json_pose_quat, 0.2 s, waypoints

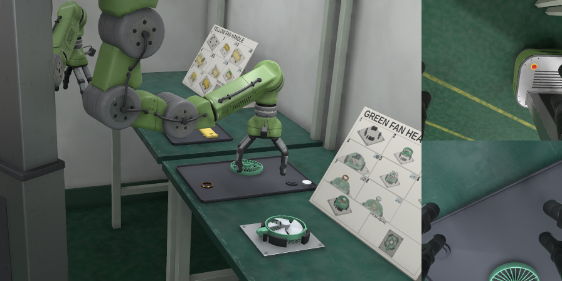R 473 -303 85, -5 -4 -100, -58 81 0, 102, tips 19 -59 147, 18 59 147, -18 59 146, -18 -59 147. L 406 426 157, 0 0 -100, 0 -100 0, 126, tips 18 74 147, 18 -74 147, -18 -74 147, -18 74 147. Base. Camera -843 -1190 745, 73 59 -35, 64 -76 5
{"right": {"position": [0.473, -0.303, 0.085], "rotation": [0.031, 0.307, -0.951, 0.010], "gripper": 0.102, "thumb": [0.019, -0.059, 0.147], "index": [0.018, 0.059, 0.147], "middle": [-0.018, 0.059, 0.146], "ring": [-0.018, -0.059, 0.147]}, "left": {"position": [0.406, 0.426, 0.157], "rotation": [0.000, -1.000, 0.000, 0.001], "gripper": 0.126, "thumb": [0.018, 0.074, 0.147], "index": [0.018, -0.074, 0.147], "middle": [-0.018, -0.074, 0.147], "ring": [-0.018, 0.074, 0.147]}, "base": [0.000, 0.000, 0.000]}

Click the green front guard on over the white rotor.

{"right": {"position": [0.508, -0.262, 0.085], "rotation": [0.017, 0.306, -0.952, 0.003], "gripper": 0.103, "ring": [-0.018, -0.060, 0.146]}, "left": {"position": [0.406, 0.426, 0.156]}}
